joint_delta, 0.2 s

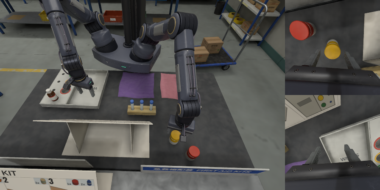R joints -19 51 3 95 -30 46 39, 470 -34 119, -1 0 -100, 9 -100 0, 69. L joints 31 48 -7 69 -14 53 -22, 499 516 92, 0 0 -100, 10 -100 0, 71. Torso joints 582. Base. Camera 834 463 747, -59 -23 -77, -38 93 1

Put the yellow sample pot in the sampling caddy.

L508529499497500471500500 B500500500
